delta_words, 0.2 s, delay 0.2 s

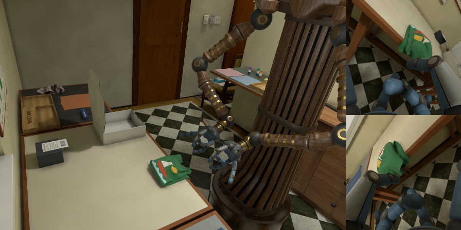R 200 777 1089, -73 39 -57, 33 92 20, 31, tips 0 -24 177, 146 0 157, 0 27 179, 26 0 113. L 278 776 959, -85 39 -36, -34 -92 -19, 31, tips 0 24 177, 146 0 157, 0 -27 179, 26 0 113. Base. Camera 1568, 4 47 88, 100 -9 0

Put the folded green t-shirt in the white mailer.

R left 21 down 16 near 8 tipnear 6 tipleft 9 open 1t500500500i499500501m500500501r500500499 L left 24 down 17 near 6 tipnear 5 tipleft 10 open 1t500501500i500500500m500500500r500500499 B500500500
